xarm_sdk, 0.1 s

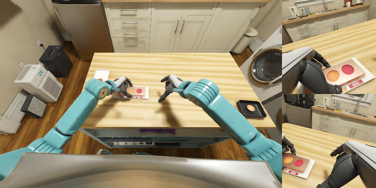R 437 -86 96, 7 49 -87, 99 -15 0, 72, tips 16 -12 123, 15 106 124, 6 44 74. L 480 70 22, 0 -52 -86, -100 0 0, 33, tips 16 -12 124, 15 -77 125, 6 -45 63. Camera 121 2 556, 53 2 -85, 3 -100 0
right.set_servo_cartesian([436.6, -86.4, 96.4, -180.0, -29.7, 81.5])
right.set_gripper_position(636)
right.move_thumb(15.5, -12.1, 123.1)
right.move_index(15.0, 105.7, 123.6)
right.move_middle(6.2, 43.8, 74.3)
left.set_servo_cartesian([480.1, 70.4, 22.1, -179.9, -31.1, -90.0])
left.set_gripper_position(295)
left.move_thumb(15.7, -12.3, 123.8)
left.move_index(15.2, -76.5, 125.0)
left.move_middle(6.4, -44.6, 62.8)

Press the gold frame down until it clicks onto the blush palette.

right.set_servo_cartesian([437.2, -86.3, 96.4, -180.0, -29.7, 81.5])
right.set_gripper_position(635)
right.move_thumb(16.0, -11.7, 123.0)
right.move_index(14.9, 105.9, 123.4)
right.move_middle(6.2, 43.8, 74.4)
left.set_servo_cartesian([479.2, 69.3, 24.0, -180.0, -30.8, -89.7])
left.set_gripper_position(163)
left.move_thumb(15.2, -29.9, 121.5)
left.move_index(16.5, -60.9, 122.4)
left.move_middle(6.4, -44.7, 62.8)
